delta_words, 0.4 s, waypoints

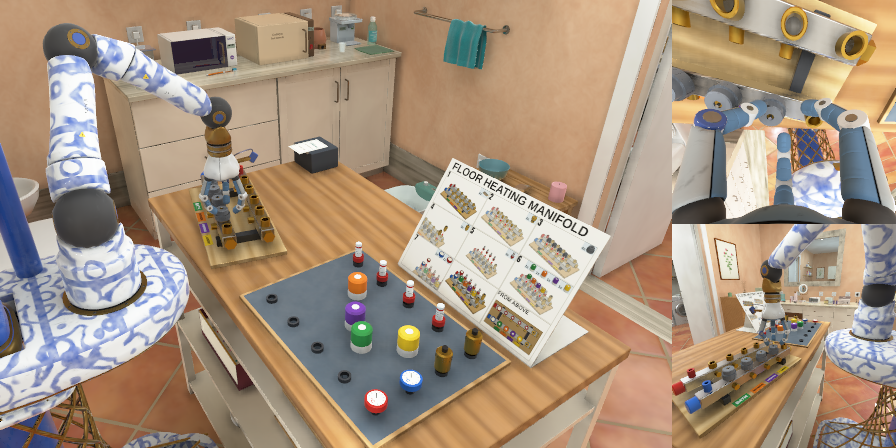R -280 682 1204, -1 100 1, 11 1 -99, 45, tips 0 -31 146, 26 15 147, -27 15 147. Base. Camera 801, 1 52 85, 100 -1 0

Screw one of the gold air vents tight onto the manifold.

R right 73 up 10 near 58 ccw 26 open 1t500500500i500500500m500500500 B500500500
